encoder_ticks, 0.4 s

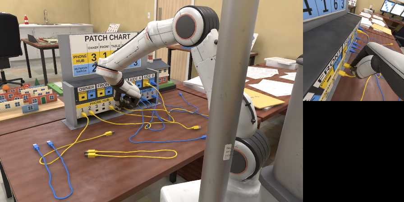R joints -33 23 98 -67 67 116, 676 228 67, 33 16 -93, 40 -91 -1, 0, tips 18 57 175, 24 72 178, 9 61 98, -14 57 87, -30 56 78. Torso joints 330. Base. Camera -389 388 508, 90 -26 -36, -27 -96 2
1669,2311,3159,1281,2805,3369,0,18,57,175,24,72,178,9,61,98,-14,57,87,-30,56,78,330,0,0,2048

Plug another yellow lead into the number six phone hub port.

1666,2323,3140,1281,2809,3364,0,26,95,158,32,31,156,9,61,91,-15,58,81,-30,57,75,331,0,0,2048
